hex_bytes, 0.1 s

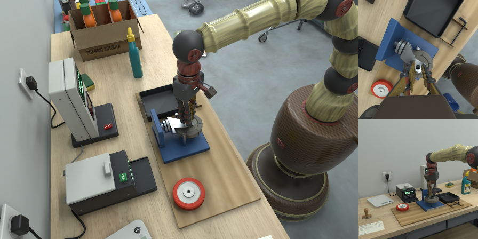R 10 636 542, -1 100 0, 63 0 78, 19. Camera 754, -3 77 64, 100 3 0

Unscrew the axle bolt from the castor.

8007FD7FB80E7EDAD5DB0
